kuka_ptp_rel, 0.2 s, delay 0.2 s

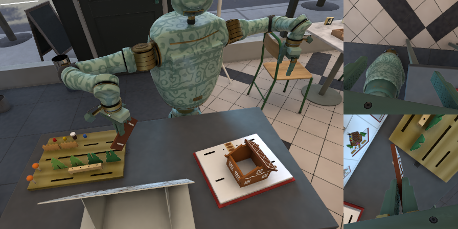R joints 103 100 -82 128 141 -128 134, 306 -454 206, -1 -4 -100, -87 -49 3, 7. L joints 137 103 -112 132 146 -136 144, 297 433 200, 0 0 -100, 88 -48 0, 110. Torso joints 297. Base. Camera 869 -467 763, -67 28 -69, 45 89 -7

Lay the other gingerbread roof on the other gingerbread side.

R: PTP_REL {A1 -1.49, A2 -6.96, A3 -0.17, A4 -0.41, A5 -2.53, A6 2.93, A7 -3.64}
L: PTP_REL {A1 0.01, A2 -0.05, A3 -0.06, A4 -0.06, A5 -0.06, A6 0.06, A7 -0.05}
